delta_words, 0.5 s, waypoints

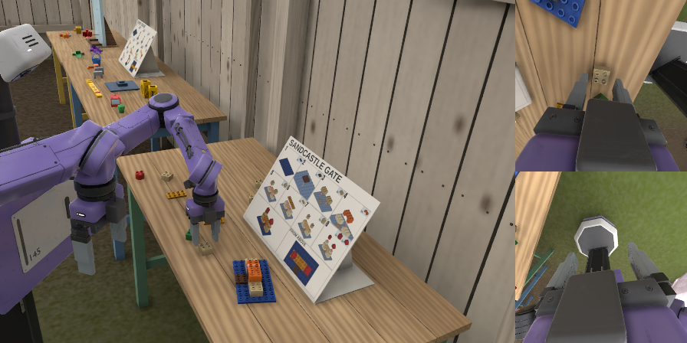R -255 540 689, 0 100 0, -28 0 -96, 94. L -101 764 1049, 0 100 0, -90 0 -43, 48. Base. Camera 1551, 3 46 89, 100 -6 0

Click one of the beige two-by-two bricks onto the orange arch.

R right 0 L right 2 down 29 near 1 B500500500
